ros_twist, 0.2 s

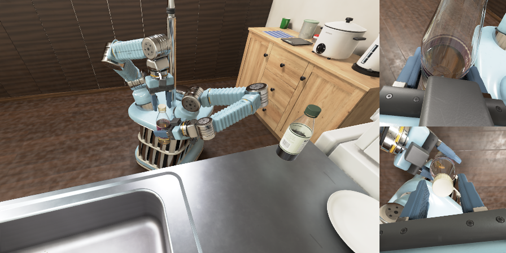R 362 210 823, 4 6 -100, 81 -59 0, 48. L 362 195 690, 10 -92 -37, -99 -11 0, 60. Camera 837 574 1243, -67 -33 -66, -48 88 5

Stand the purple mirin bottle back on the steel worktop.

right_twist: {linear: {x: 0.005, y: 0.006, z: 0.004}, angular: {x: 0.88, y: -0.67, z: -0.05}}
right_gripper: {position: 0.048}
left_twist: {linear: {x: 0.000, y: 0.000, z: 0.000}, angular: {x: 0.00, y: 0.00, z: 0.00}}
left_gripper: {position: 0.052}
